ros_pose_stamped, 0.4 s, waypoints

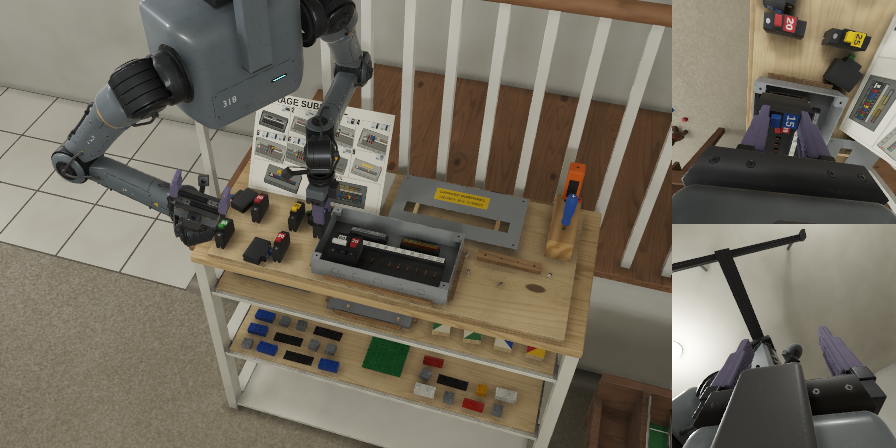R 240 -246 564, 38 0 92, 73 62 -31, 94. L 159 111 189, -1 0 -100, -53 85 0, 39. Base. Camera 1315 -718 1625, -55 42 -72, 63 78 -3
right_pose: {position: {x: 0.2398, y: -0.2457, z: 0.5644}, orientation: {x: -0.088, y: 0.175, z: -0.430, w: 0.881}}
right_gripper: {position: 0.0940}
left_pose: {position: {x: 0.1589, y: 0.1111, z: 0.1895}, orientation: {x: 0.278, y: -0.961, z: 0.001, w: 0.005}}
left_gripper: {position: 0.0393}
base: {forward: 0.0000, left: 0.0000, turn_left: 0.000}

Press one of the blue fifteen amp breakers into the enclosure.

right_pose: {position: {x: 0.2397, y: -0.2454, z: 0.5651}, orientation: {x: -0.088, y: 0.175, z: -0.430, w: 0.881}}
left_pose: {position: {x: 0.2410, y: 0.1751, z: 0.1773}, orientation: {x: 0.279, y: -0.960, z: 0.000, w: 0.001}}
left_gripper: {position: 0.0293}
base: {forward: -0.0002, left: -0.0001, turn_left: 0.000}
